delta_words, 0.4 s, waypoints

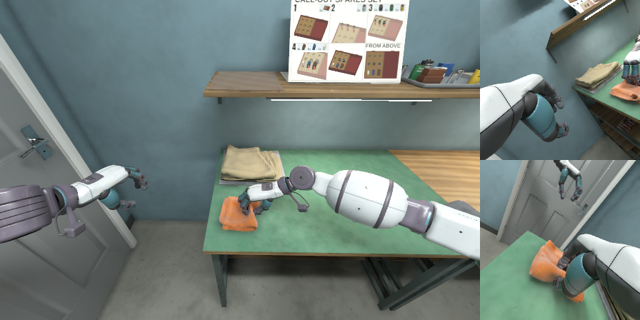R 42 594 449, -28 96 4, -95 -28 12, 12, tips 22 43 152, 29 74 154, 6 76 154. L -321 420 380, 12 91 40, -26 41 -87, 36, tips 22 -30 153, 30 -86 154, 6 -87 154. Base. Head 0 37. Camera 1402, 0 60 80, 100 0 0

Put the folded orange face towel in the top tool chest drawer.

R left 4 up 19 away 1 tipleft 2 close 12t500510497i500494498m500497499 L right 0 open 1t500500500i500500500m500499500 B500500500
